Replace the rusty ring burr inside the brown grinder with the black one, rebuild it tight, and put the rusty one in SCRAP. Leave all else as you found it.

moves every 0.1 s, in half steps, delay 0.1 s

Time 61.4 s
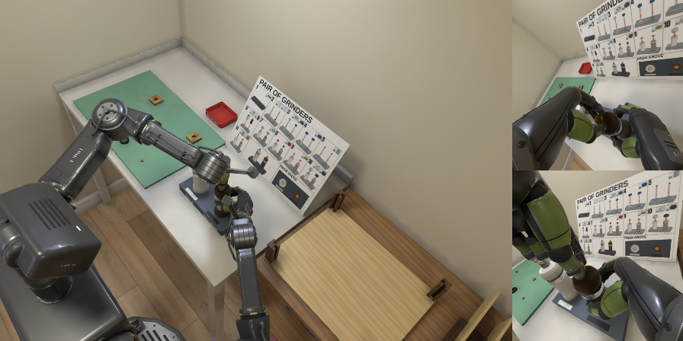C551 R491753428438557554565500576041t515517625i524573626m506573624r490543556l478542551e513755313 L488735428500600500514500401012t515468624i524442626m506441625r490459557l478460552e423677429

L499496499501394499500e565484429
L499494499501412499500r499499499l500499499e552502447
L499494499500434500500
L497494497500458500500
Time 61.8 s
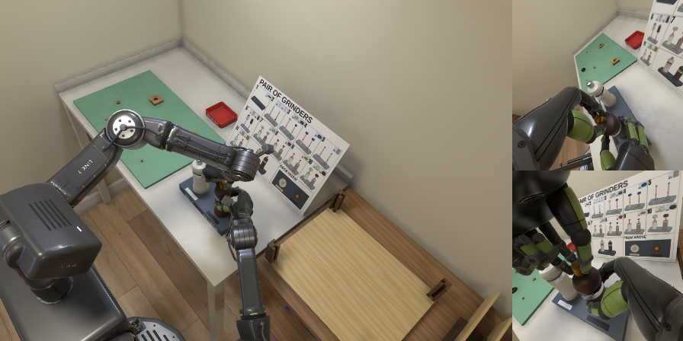C551 R491753428438557554565500576041t515517625i524573626m506573624r490543556l478542551e513756313 L489734428500600500575500434012t515468624i524442626m506441625r490458556l478458551e434676418

L497494500500476500500
hold
hold
hold
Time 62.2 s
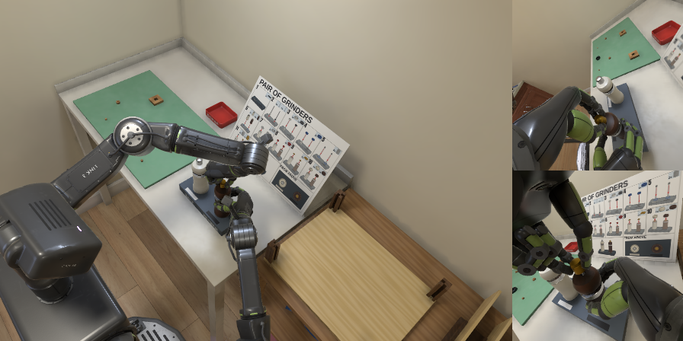C551 R491753428438557554565500576041t515517625i524573626m506573624r490543556l478542551e513756313 L489734428500600500585500447012t515468624i524442626m506441625r490458556l478458551e436677417

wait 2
L497498500
hold
L496498499
hold
L497498500
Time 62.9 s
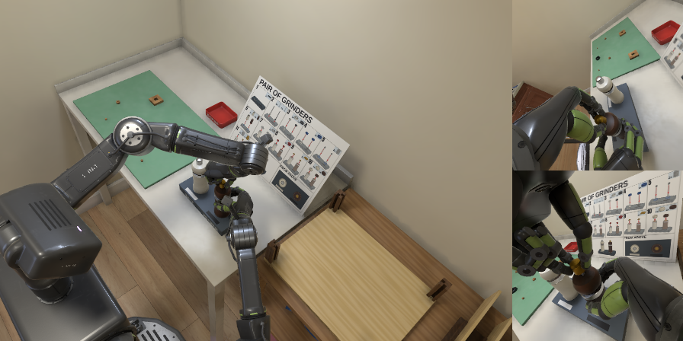C551 R491753428438557554565500576041t515517625i524573626m506573624r490543556l478542551e513756313 L488734428500600500585500447012t515468624i524442626m506441625r490458556l478458551e436677418

L497496500e501496496
L497492500e502492493
L499488499e502492493
L499486499e502494493
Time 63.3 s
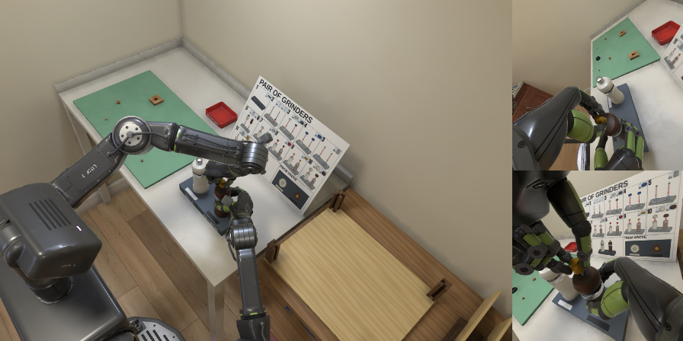C551 R491753428438557554565500576041t515517625i524573626m506573624r490543556l478542551e513755313 L488733428500600500585500447012t515468624i524442626m506441625r490458556l478458551e436675417

L497486500e500494494
Le501498496
hold
hold
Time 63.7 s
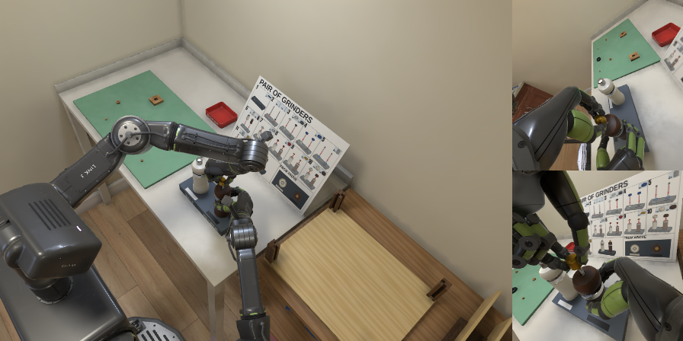C551 R491753428438557554565500576041t515517625i524573626m506573624r490543556l478542551e513756313 L488731428499600500585500447012t515468624i524442626m506441625r490458556l478458551e435674416

L499494499
L499472499e500484486
L496450499e495466474
L484448504501512499500e479460487
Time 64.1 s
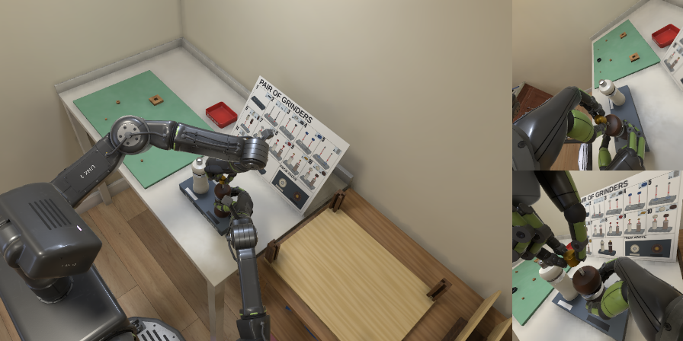C551 R491753428438557554565500576041t515517625i524573626m506573624r490543556l478542551e513755313 L488726428500600500585500447012t515468624i524442626m506441625r490458556l478458551e435671413

L476462509500526500500e465462506
L469478516500534500500e456468520
L467490518500536500500e453472526
L469498516499538501500e450480529
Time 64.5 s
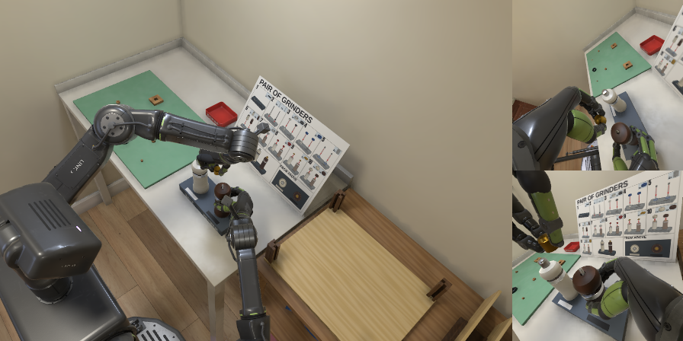C551 R491753428438557554565500576041t515517625i524573626m506573624r490543556l478542551e513756313 L483721431500600500570500429012t515468624i524442626m506441625r490458556l478458551e426663417

L469498516499538501500e449480527
L467498515500538500500
L467496515500536500500
L467498515500536500500
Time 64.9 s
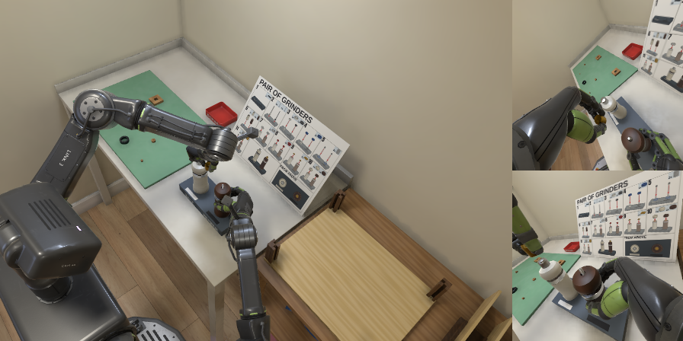C551 R491753428438557554565500576041t515517625i524573626m506573624r490543556l478542551e513755313 L476721434500600500548500412012t515468624i524442626m506441625r490458556l478458551e414659423

R499496499 L469498516500538500500
R499490501 L467498515500538500500
R500480503501500499500 L469496514500536500500
R500468503t503533490m500484495 L469496514500536500500
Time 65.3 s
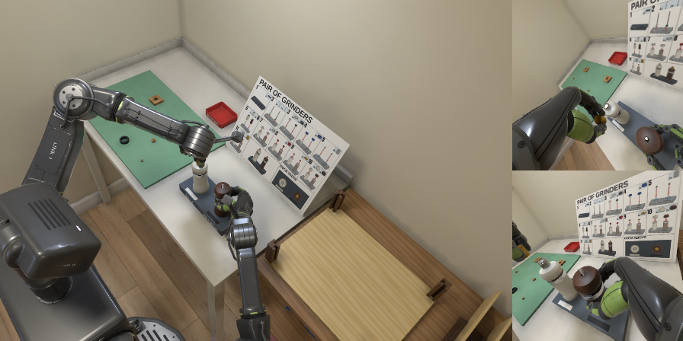C551 R491751428438557554565500576041t514517625i524573626m506573624r490543556l478542551e513755313 L470721438500600500522500402012t515468624i524442626m506441625r490458556l478458551e401659429

R500460500501500499500 L467498515500538500500
R499452499 L467498515500538500500e436508523
R499450499 L469498514499536501500t501485495i498510496m500506497r500499500
R500448497t504532491 L469496514500536500500
